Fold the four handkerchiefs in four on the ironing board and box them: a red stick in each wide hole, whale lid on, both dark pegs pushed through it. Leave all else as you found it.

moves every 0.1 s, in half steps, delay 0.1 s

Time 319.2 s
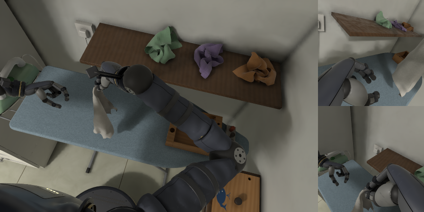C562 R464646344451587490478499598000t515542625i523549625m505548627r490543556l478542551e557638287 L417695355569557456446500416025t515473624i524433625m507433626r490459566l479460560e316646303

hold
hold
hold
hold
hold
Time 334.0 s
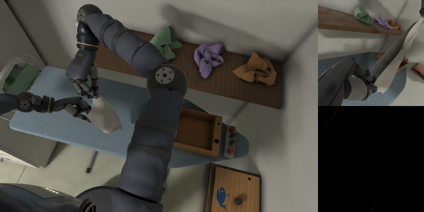C562 R461648338519593470442486420000t513542624i522548625m506551628r490543556l478542551e516602318 L446694338568554450440500420000t515458625i524451625m505452625r490457556l478458551e327649315

R510508503503532497500e536492487 L482486509505512507500
R510508503502532495500 L483486511505512507500
R509508501502532495500 L483486511504512505500
R509510501503532497500 L485486510504512505500
R510508503503534497500e543516484 L485486510507512506500
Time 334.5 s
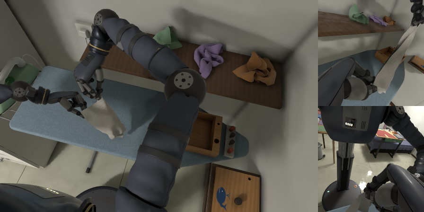C562 R463650338514593467420491441000t513542624i522548625m506550627r490543556l478542551e526601314 L441690341559560445432500427000t515457624i525450626m505452625r490457556l478458551e326647315

R510508505503534497500e542516482 L486486509507512506500
R512510504503532497500e542516480 L486486509505510507500
R510508503503532497500e540518481 L487486511505508507500
R510510503501532497500 L486486509507504508500
R512510504499532498500 L488484509509500507500
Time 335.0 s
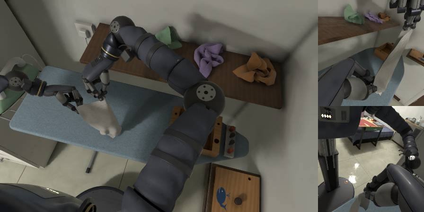C562 R466653339506594466405495468000t514542624i523549625m505549627r490543556l478542551e537605309 L437687344550567445426499433000t515457624i525450626m505452625r490457556l478458551e325643317

R514510503499534498500 L489484511510498509500
R515510505501534497500 L492486512510498509500
R517510506501532497500 L492486512510500509500
R517510506499532498500 L492486512510500509500
R517512506500534500500e532494471 L492486514510498509500
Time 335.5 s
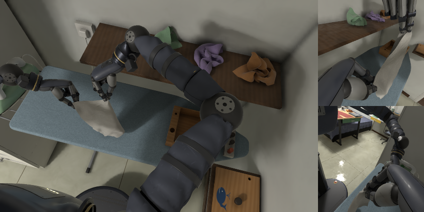C562 R469655341497594465400497499000t515542624i523549625m505548627r490543556l478542551e546606302 L434683347545575452427500432000t515457624i525450626m505453625r490457556l478458551e324638317

R517512506500534500500 L495486515510498509500e499478509
R515510507499532498500 L496486512510498509500e501480508
R515510507499532498500 L496484512510498509500
R516512509501532497500 L497486514510498509500
R516512509501534497500 L497488514511498511500
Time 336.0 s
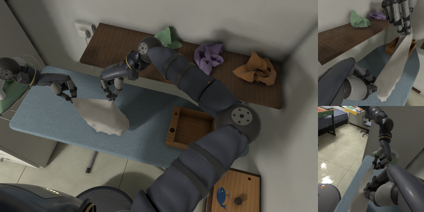C562 R474659343488594467405498530000t515542625i523549625m505548626r490543556l478542551e554605295 L432680351539583460429500430000t515457624i525450626m505453625r490457556l478458551e324634319

R516510509499534498500 L497488514511498511500
R516510509499532498500 L497488514510498509500
R512510510500532500500 L498488511510498509500
R511510511500532500500e512486481 L498488511508496510500
R511510511500532500500e510482481 L499488513507494508500
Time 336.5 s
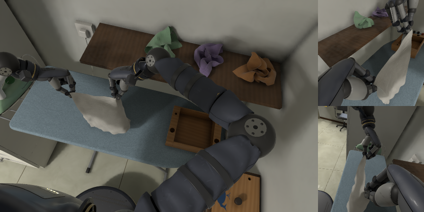C562 R477662346479594472419499558000t516542625i523549625m505547626r490543556l478542551e558603288 L431677355531590469430499428000t515457624i525450626m505453625r490457556l478458551e325631321

R511510511500532500500e510484481 L499490515507494508500
R511510511499534503500e510486481 L501490515508494510500
R511510513499534503500 L501488515508492510500
R511510511499532503500 L501490515508492510500
R511510511499532503500 L502490516508494510500
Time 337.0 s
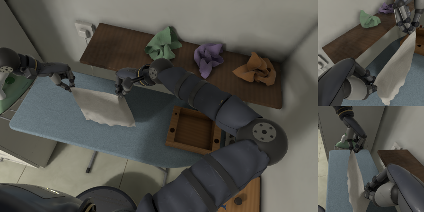C562 R480665350470593479441499580000t516542625i523549625m505547626r490543556l478542551e560598284 L431674360525594477436499424000t515457624i525450626m505454625r490457556l478458551e327629324

R509510512499532503500 L502490516507494508500
R507510514499534503500e497482497 L504492516507492508500
R507510514499534503500e499486496 L504492516508492510500
R509510514497534503500e496484500 L504490516508494510500
R509508514497532503500e494486502 L506490517508494510500
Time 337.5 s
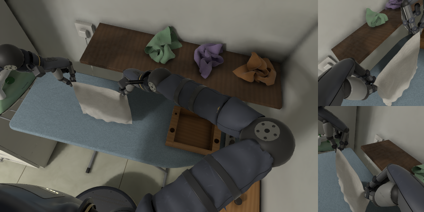C562 R482667354462592488468499595000t516542625i523550625m505547626r490543556l478542551e560594283 L432672365518597485441499420000t516457624i525450626m505454625r490457556l478458551e331628327

R507508512499532503500e497500503 L506492517508494510500
R505508513499530503500e504518500 L506494515507494508500
R505506513499526503500e510528498 L503494514505494507500
R503506509498520501500e507528502 L503496509504496505500
R502504506500514500500e504516500 L505496507503498503500
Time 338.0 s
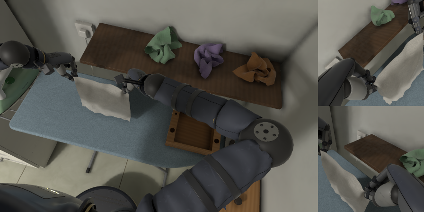C562 R483669358458591497493500600000t517542625i523550625m505546626r490543556l478542551e561598283 L433670369512599491445500416000t516457624i525450626m505454625r490457556l478458551e335627331

R501502504
hold
hold
hold
hold
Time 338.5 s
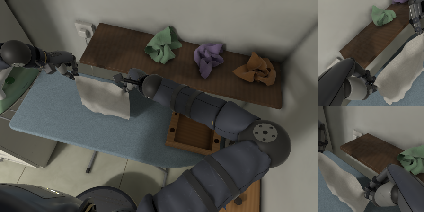C562 R483670358458591498495500600000t517542625i523550625m505546626r490543556l478542551e561598284 L433670370512599492445500416000t516457624i525450626m505454625r490457556l478458551e336627331

hold
hold
hold
hold
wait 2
R503508501499502498500 L496510501500498500500
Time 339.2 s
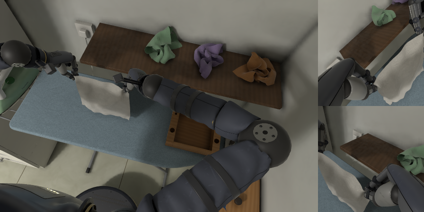C562 R483670358458591498495500600000t517542625i523550625m505546626r490543556l478542551e561598284 L433670369512599492445500416000t516457624i525450626m505454625r490457556l478458551e336627331

R504518500499502496500 L494522502
R504526494498500494500 L495532504499498496500e493506494
R501530487497498493500 L494536502e493510492
R497528474494498496500 L493536488496500500500
R490522463494498500500 L494532472494502502500
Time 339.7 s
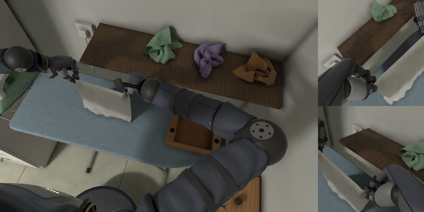C562 R484677355462593495495503600000t517542625i523550626m505546626r490543556l478542551e561601285 L432678369513599490446499416000t516457624i525450626m505454625r490457556l478458551e334630330

R488518457494498500500 L492524462493502505500
R490516457493498498500 L492520456493500505500
R490516457493496498500 L491518454493500505500
R488514457494496500500e502502495 L490518457493502505500
R490514457492498501500 L488516457493502505500
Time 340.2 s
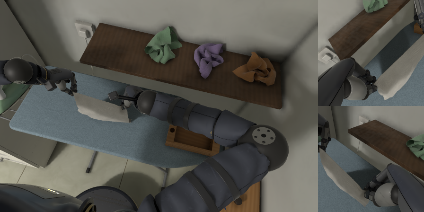C562 R481681343463592489493509599000t517542625i523550626m505546626r490543556l478542551e562603283 L429684357509598484446491417000t516457624i525449626m505454625r490457556l478458551e332632327

R490514457492498501500 L490514457493502505500
R490516455494496500500 L491514454493502505500
R490516457493496498500 L491516454493502503500
R491518459493498498500 L490518457493502503500
R490520461494498500500 L491522459493502505500e497500497
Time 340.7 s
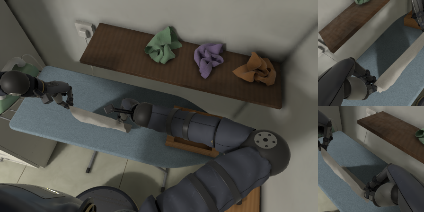C562 R478686331463591482490515598000t517542625i523550626m505546626r490543556l478542551e564606281 L427688345506597477445484418000t516457624i525449626m505454625r490457556l478458551e329633325

R490524461492496501500 L492524460493500505500
R490526461492496501500e501512502 L492524462493500505500
R490526461494498500500e498510505 L492526460493502505500
R490526463493498498500e500516504 L492528460495502504500
R490526463493496498500e503520501 L492528462495502504500
